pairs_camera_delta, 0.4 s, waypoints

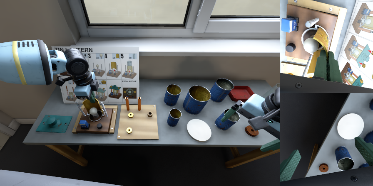R 323 121 391, 0 64 77, -63 -60 49, 110. L -217 30 583, -1 64 77, 3 -77 64, 3. Base. Head 6 50. Camera 583, 0 -64 -77

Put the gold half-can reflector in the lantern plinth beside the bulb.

R: position x=+0 y=+0 z=+0 rotation rx=+0.0 ry=-0.1 rz=-0.1 | L: position x=+0 y=+2 z=+1 rotation rx=+0.0 ry=+0.1 rz=+0.0 grip=+14
